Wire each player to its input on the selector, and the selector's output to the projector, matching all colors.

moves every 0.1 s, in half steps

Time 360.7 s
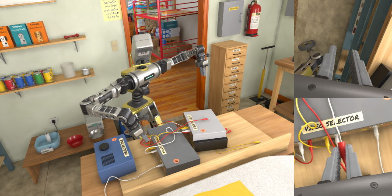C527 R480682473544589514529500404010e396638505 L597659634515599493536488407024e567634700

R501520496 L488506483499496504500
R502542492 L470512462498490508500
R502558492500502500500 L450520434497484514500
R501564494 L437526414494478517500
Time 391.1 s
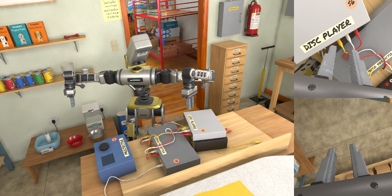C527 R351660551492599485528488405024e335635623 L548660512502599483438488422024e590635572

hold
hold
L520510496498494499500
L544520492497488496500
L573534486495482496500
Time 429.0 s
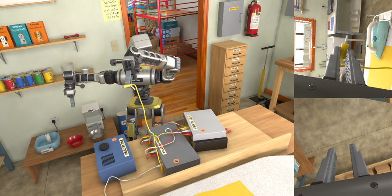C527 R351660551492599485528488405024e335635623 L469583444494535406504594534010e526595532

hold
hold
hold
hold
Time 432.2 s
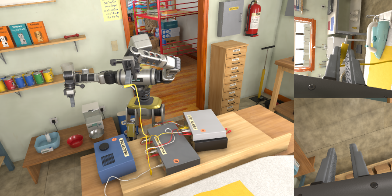C527 R351660551492599485528488405024e335635623 L469583444494535406504594534010e526595532

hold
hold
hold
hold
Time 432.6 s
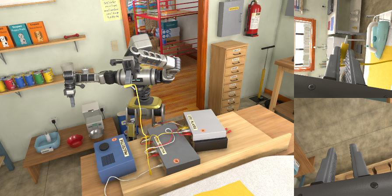C527 R351660551492599485528488405024e335635623 L469583444494535406504594534010e526595532

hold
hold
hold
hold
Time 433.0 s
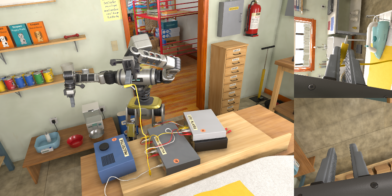C527 R351660551492599485528488405024e335635623 L469583444494535406504594534010e526595532

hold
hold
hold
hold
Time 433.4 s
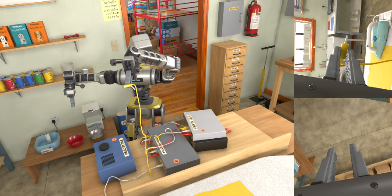C527 R351660551492599485528488405024e335635623 L469583444494535406504594534010e526595532

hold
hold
L500488500
L500472500
L502450501497496501500
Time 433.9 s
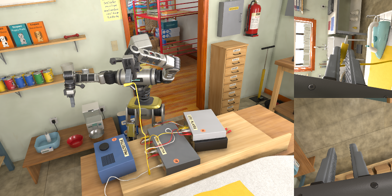C527 R351660551492599485528488405024e335635623 L470580444494535406504594534010e525594532

L507434503
L522418510496492498500
L538408518495490497500
L554404527494488499500
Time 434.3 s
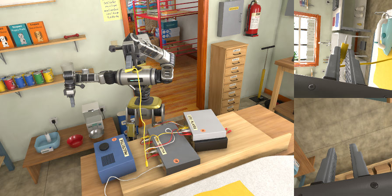C527 R351660551492599485528488405024e335635622 L474564445499532405503595532010e518588537

L568404534494486499500
L581412540493482497500
L587424545493480497500
L599444548493480497500
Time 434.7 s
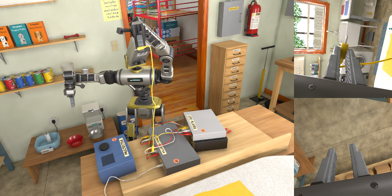C527 R351660551492599485528488405024e335635622 L490545454511528405500596528010e519581544

L612464554491480496500e588484530
L626484561491478496500e613494533
L636496568491476496500
L640500570491476496500
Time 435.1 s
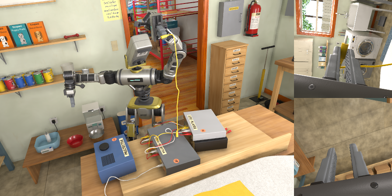C527 R351660551492599485528488405024e335635622 L512540465525521406500598522010e541580550

L639502571494476495500
L632500568494476495500
L620500560494478495500
L606500552494480493500
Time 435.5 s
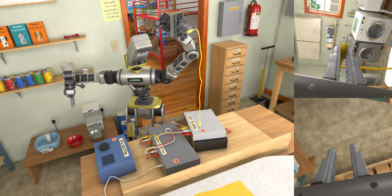C527 R351660551492599485528488405024e335635623 L544540481543514411500599515010e560586558

L595500547496482494500
L585500544495484496500
L578500541495486496500
L564500532497488496500
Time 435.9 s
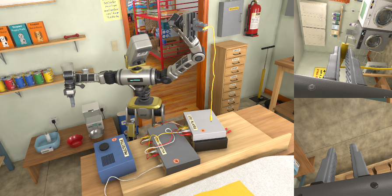C527 R351660551492599485528488405024e335635623 L563540491554509416502599512010e570592563

L550500526499490497500
L530498516499494497500
L516500508498496499500
hold
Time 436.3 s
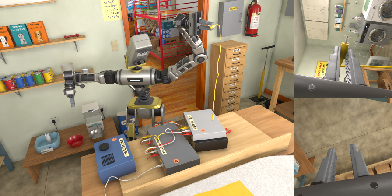C527 R351660551492599485528488405024e335635623 L571540495558507419503599511010e573594565

hold
hold
hold
L500498500
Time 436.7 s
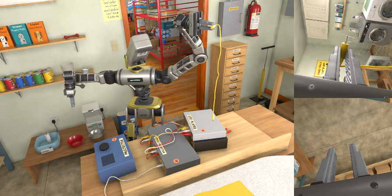C527 R351660551492599485528488405024e335635623 L571540495558507419503599511010e573594565

hold
hold
hold
L490522502497504501500
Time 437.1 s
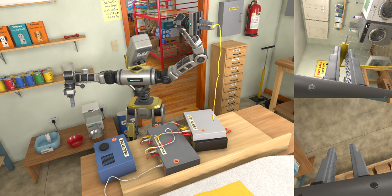C527 R351660551492599485528488405024e335635622 L571540495558507419503599511010e573594565

L480544504493506501500e526540492
L476564504491510505500e533556491
L471572504490512507500
L464576505489514508500
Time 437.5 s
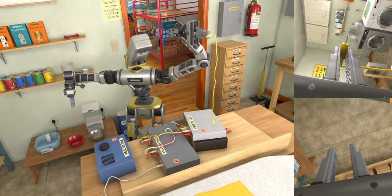C527 R351660551492599485528488405024e335635623 L566552496553503415501600504010e579604564

L457576502491516509500
L442580491496524509500
L424586482499532511500
L410592476502540514500
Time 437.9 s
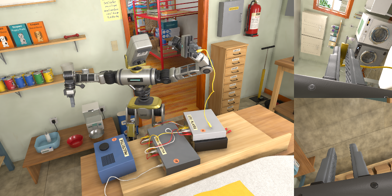C527 R351660551492599485528488405024e335635623 L553569494537502407494600500010e584614565

L401594471505544513500
L398594472507546512500
L395594473509546513500
L398596472514544513500e505518503
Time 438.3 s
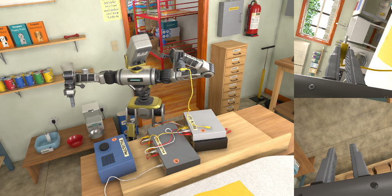C527 R351660551492599485528488405024e335635623 L532589489505509401486599508010e586622566

L402598474520540509500
L406600474528534506500
L410606471536528504500
L417608470544520501500e469472453
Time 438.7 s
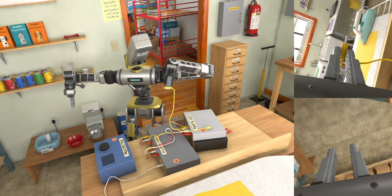C527 R351660551492599485528488405024e335634623 L512611483480527406485594531010e584622562

L421612472553514496500e458462443
L424612473560510495500e445460433
L427614472562508494500e435466427
L433614473562504496500
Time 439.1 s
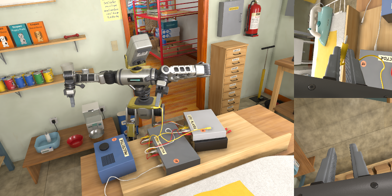C527 R351660551492599485528488405024e335635623 L497632477474559424490577563010e573614548

L437610475559498497500
L445600476554494499500
L451592477547490500500
L456590477543484502500e426510450
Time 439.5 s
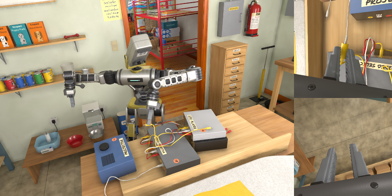C527 R351660551492599485528488405024e335635622 L483657471477588458489541591010e557614533

L456590475541480506500e424516454
L456586475540478508500
L460584477540480510500
L466566482531484510500
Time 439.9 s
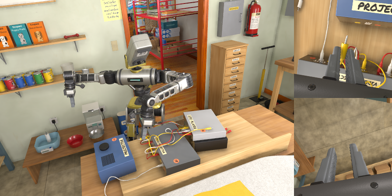C527 R351660551492599485528488405024e335635623 L474676466477596483474510596010e540620524

L475546486521488507500
L488522492509494504500
hold
hold
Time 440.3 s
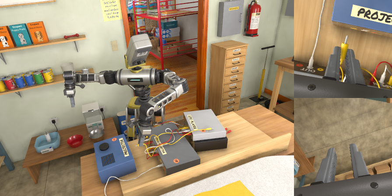C527 R351660551492599485528488405024e335635623 L470682465474596491468500595010e535625521

L500498500500500500500
hold
R502500496 L500502500
R515506483502506496500 L501520498501500498500
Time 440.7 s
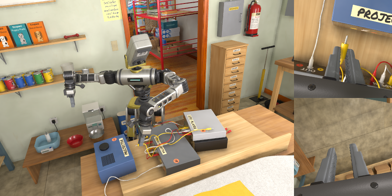C527 R351660551492599485528488405024e335635622 L470682465474596491468500595010e535625521

R529512465504512491500 L501542498502500496500
R549520437506520483500 L499560497502500496500
R566526416506526478500 L499568497502500496500
R576530403507528477500 L499566497
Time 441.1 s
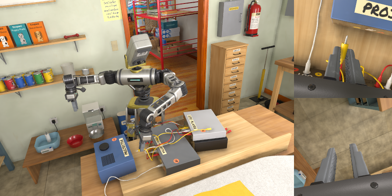C527 R361663539502599489513489401024e335637607 L470694464476597492468500595010e532630520

R580530400505530476500 L499562497
R580530399504532473500 L499554497
R581528397501532474500 L498544499
R580530396499530473500 L498526499
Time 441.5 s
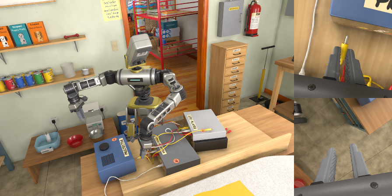C527 R378670517518598491489493401024e342642584 L470705464476597493468500595010e531636520

R580530396497530472500
R580528396497530474500
R579526393494530475540
R579528393492530474540
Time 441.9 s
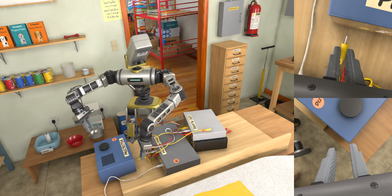C527 R395676495534593484467496406035e352647568 L470706464476597492468500595010e530637519

R577528392490530473540
R575526392489530475523
R575524392487530476500
R572524392486530478500
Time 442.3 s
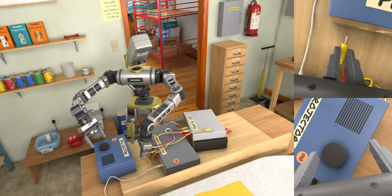C527 R412682473545584470447499415087e366652556 L470706464476597492468500595010e530637519

R567526399485528480500
R548536425487520485500
R525548456491512491500
R507546481
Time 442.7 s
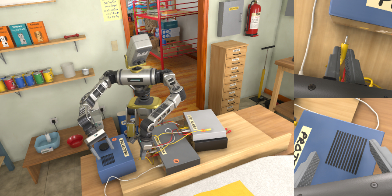C527 R423690457549576458435500424087e378656550 L470706464476597493468500595010e530637519

R501538494498502499500
R499532497
R498526499
R500516500
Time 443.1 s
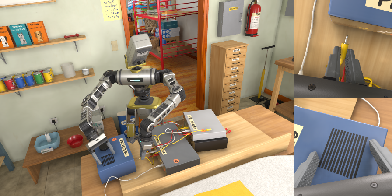C527 R423696456550575457434500425087e380658550 L470706464476597492468500595010e530637519

hold
hold
hold
R498522499
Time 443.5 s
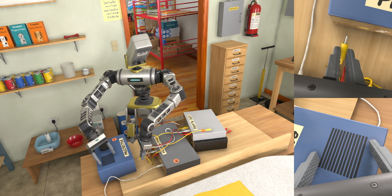C527 R423696456551575457434501425087e380659550 L470706464476597492468500595010e530637519

R498526499
hold
hold
L489510515502498496500
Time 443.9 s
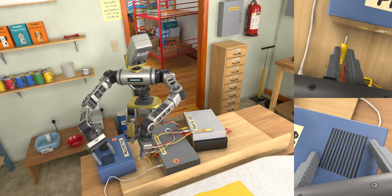C527 R423696456551574457434502425087e380659550 L470706464477597492468500595010e530637519

L479518530501498494500
L474524532501498494500
L476528524503498495500
L479522512
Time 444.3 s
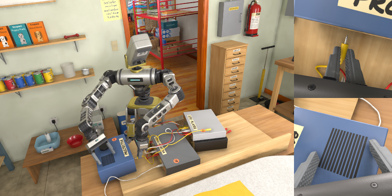C527 R423696456551574457434502425087e380659550 L465711471481598493467500594010e528637519

L483512499
L484504492
L484502492
hold
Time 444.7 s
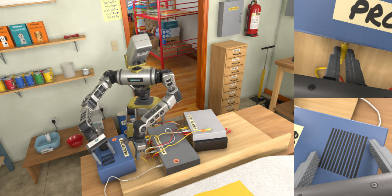C527 R423696456551574457434502425087e380659550 L462712470482598493466501594010e524638519

hold
hold
hold
R502528501 L488500497
R504530502 L481500493
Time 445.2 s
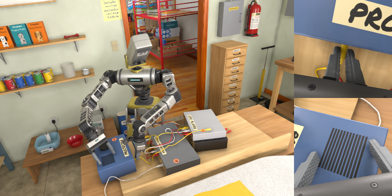C527 R423696456551574457434502425087e380659550 L461712469482598493466501594010e523638519

R509536504 L477500493
R513542506 L477500493
R514544507 L479502493498500508500
L483502494497500512500
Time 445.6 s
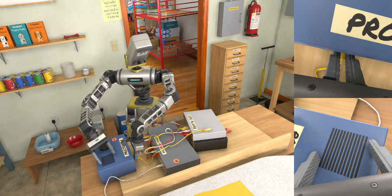C527 R423696456551573455433501426086e379659551 L460712469482598493466500594010e521639519

L483502494496502514500
hold
L485500495500502504500
L483500494502500496500
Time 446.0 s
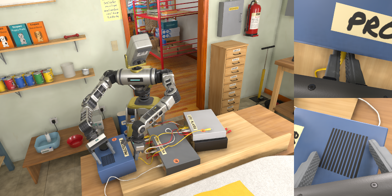C527 R423696456551573455433501426086e379659551 L460712469481598493466500594010e522639519

L483498494503500495500
L485498495502502496500
L485496495501502498500
L485496495500500500500
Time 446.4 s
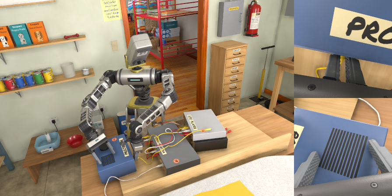C527 R423696456551573456433502426086e379659551 L460712469487599495466500594010e518639519

L483498494497500505500
L485500495497502512500
L485500495497502512500
L485500495498500510500
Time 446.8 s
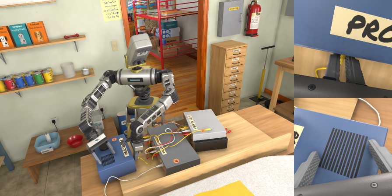C527 R423696456551573456433502426086e379659551 L460712469484599495466500594010e519639519

L483500494
L481500493
L479500493497502507500
hold
hold
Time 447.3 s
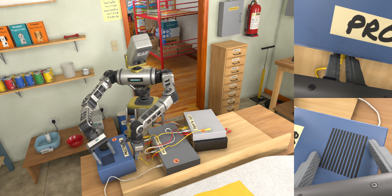C527 R423696456551573455433501426086e379659551 L460712469484599494466500594010e519639519

R513544506 L486500496
R510544507 L493500497
R504542506 L498500499
R498542508 L502500501
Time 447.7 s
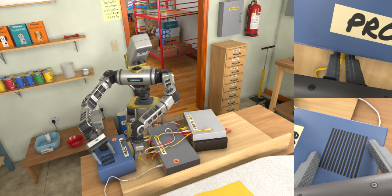C527 R423696456552573456433502425086e379659551 L460712469482598493466501594010e521639519

R496542509 L504500502
hold
hold
hold
R498542508 L496500498
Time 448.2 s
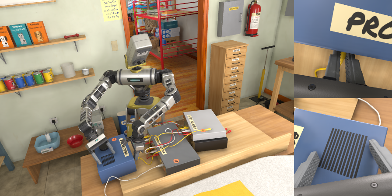C527 R423696456552573455433503426087e379660551 L460712469481598492466501594010e522639519

R501542507 L491500496
R507542508 L485500495
R512544508 L479500492501500503500
R514544507 L479502492498500508500
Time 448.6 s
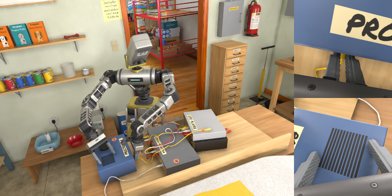C527 R423696456552573455433502426086e379660551 L460712469483598494466500594010e520639519

L479502492496500514500
L479502492493498514500
L478504494495496511500
L478502494498496504500
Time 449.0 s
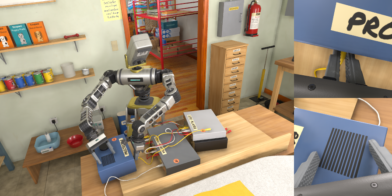C527 R423696456551573455433501426086e379660551 L460712469480598492464501593010e522639519

L478500494503496499500
L478500494504500497500
L478498494502504496500
L479498493501508498500
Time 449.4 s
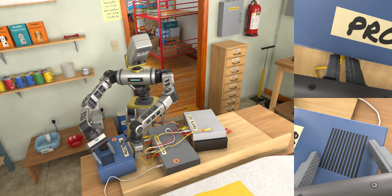C527 R423696456551573455433502426086e379659551 L460712469486599494464500593010e518639519

L480498491499510502500
L480498491498508510500
L480500491496506514500
L479500493496500514500
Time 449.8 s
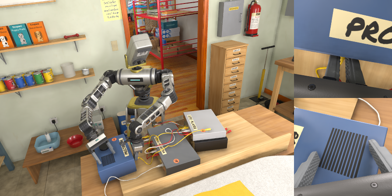C527 R423696456551573455433502426086e379659551 L460712469487599496468500595010e517639519

L478500494494496513500
L477500493
L476500491
hold
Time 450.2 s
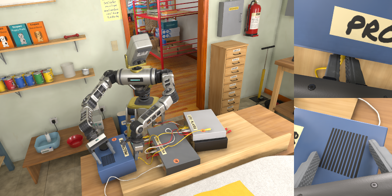C527 R423696456551573455433501426086e379659551 L460712469485599494466500594010e519639519

hold
R512544508 L483500494
R508544506 L488500497
R503544508 L496498498
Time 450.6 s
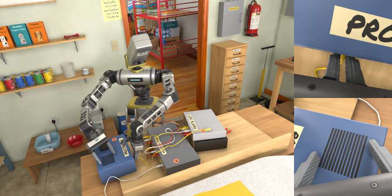C527 R423696456551573455433501426086e379660551 L460712469484599494466500594010e520639519

R498542508 L502498501499500506500
R496542509 L504498502
hold
hold
